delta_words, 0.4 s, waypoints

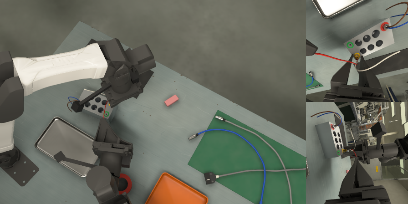R -140 842 255, 12 11 99, 1 -99 11, 0. L -127 898 335, 1 100 1, -44 0 90, 22. Camera 962, 0 94 35, 100 0 0

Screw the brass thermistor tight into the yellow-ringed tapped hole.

R right 0 tipaway 0 L left 1 down 2 ccw 40 close 1
